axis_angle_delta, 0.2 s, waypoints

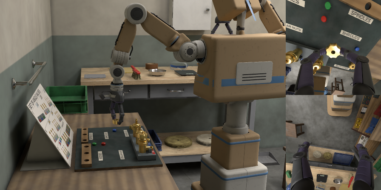R 393 -114 452, 0 0 -100, 0 100 0, 126, tips 0 -74 146, 0 74 147. L 72 602 110, 1 1 -100, 97 24 1, 34, tips 0 25 145, 0 -25 146. Base. Camera -1484 967 609, 93 -29 -23, -30 -95 1

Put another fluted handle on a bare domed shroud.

right position: 0.0 0.0 0.0; rotation: 0.02 -1.00 0.02 0.1
left position: -4.5 -2.2 2.0; rotation: -0.76 0.64 -0.13 0.5; gripper: 1.9; thumb: 0.0 -2.6 -1.2; index: 0.0 4.0 -2.0
base: 0.0 0.0 0.0
